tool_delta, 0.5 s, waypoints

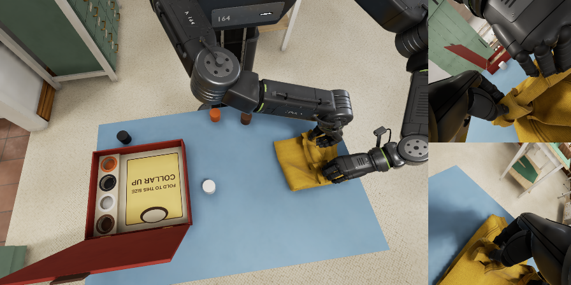R 299 640 296, -31 95 -3, 94 32 13, 3, tips 12 26 105, 18 41 105, 3 41 106, -11 39 102, -23 39 92. L 313 639 185, -31 95 -4, 94 32 13, 1, tips 12 -31 105, 18 -45 106, 2 -45 106, -11 -40 103, -23 -40 92. Base. Camera 1529, -4 91 40, 100 4 0

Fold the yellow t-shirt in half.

R500528528506499500497t505537482i497481490m501488493r500499500l500500500 L500529527506500500499t505466481i497522489m503511494r500502499l500500500 B500500500
